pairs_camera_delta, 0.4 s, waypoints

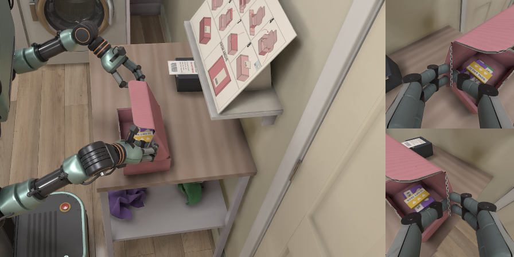R -128 53 1251, 48 -9 87, 81 43 -40, 0, tips 0 -8 145, 12 7 146, -12 9 147. L -183 -146 1415, 68 69 25, -51 69 -51, 0, tips 0 9 145, 12 -8 146, -12 -8 147. Base. Camera 1967, 10 -64 -76

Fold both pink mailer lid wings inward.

R: position x=-15 y=-13 z=+16 rotation rx=+19.9 ry=+3.6 rz=+17.1 grip=+1 thumb thumb_x=+0 thumb_y=+4 thumb_z=-2 index index_x=+0 index_y=-4 index_z=-1 middle middle_x=+0 middle_y=-7 middle_z=-3 | L: position x=-5 y=+22 z=-13 rotation rx=-21.3 ry=-8.7 rz=-12.1 thumb thumb_x=+0 thumb_y=-4 thumb_z=-2 index index_x=+0 index_y=+3 index_z=-1 middle middle_x=+0 middle_y=+7 middle_z=-3 | base forward=-1 left=+1 turn_left=+0.0
